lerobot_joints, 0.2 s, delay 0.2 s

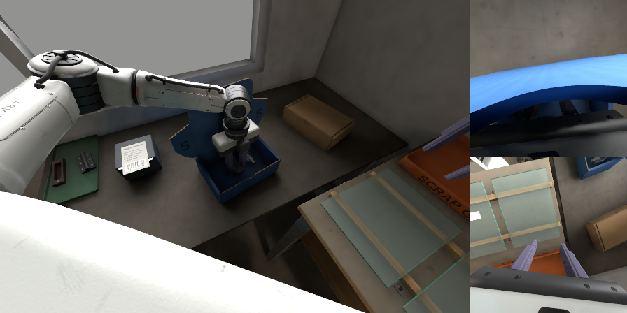R joints 102 62 -88 95 100 -97 -76, 475 -331 975, 4 9 -99, 93 35 7, 59. L joints 85 29 -103 93 85 -75 115, 469 120 767, 0 0 -100, 76 -65 0, 38. Torso joints 310. Base. Head 17 53. Camera 141 22 1271, 58 18 -80, 30 -96 0
{"right_j1.pos": 101.7, "right_j2.pos": 61.5, "right_j3.pos": -88.0, "right_j4.pos": 95.2, "right_j5.pos": 99.9, "right_j6.pos": -96.8, "right_j7.pos": -75.7, "right_grip.pos": 46, "left_j1.pos": 84.7, "left_j2.pos": 29.0, "left_j3.pos": -102.6, "left_j4.pos": 92.8, "left_j5.pos": 84.5, "left_j6.pos": -75.2, "left_j7.pos": 114.7, "left_grip.pos": 29, "t1.pos": 310.5, "forward.pos": 0.0, "left.pos": 0.0, "turn_left.pos": 0.0, "pan.pos": 17.2, "tilt.pos": 52.8}

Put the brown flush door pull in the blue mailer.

{"right_j1.pos": 101.0, "right_j2.pos": 61.8, "right_j3.pos": -88.2, "right_j4.pos": 95.7, "right_j5.pos": 99.5, "right_j6.pos": -95.9, "right_j7.pos": -75.7, "right_grip.pos": 46, "left_j1.pos": 86.5, "left_j2.pos": 29.7, "left_j3.pos": -101.9, "left_j4.pos": 94.4, "left_j5.pos": 85.9, "left_j6.pos": -76.7, "left_j7.pos": 115.1, "left_grip.pos": 29, "t1.pos": 317.3, "forward.pos": 0.0, "left.pos": 0.0, "turn_left.pos": 0.0, "pan.pos": 17.1, "tilt.pos": 52.8}
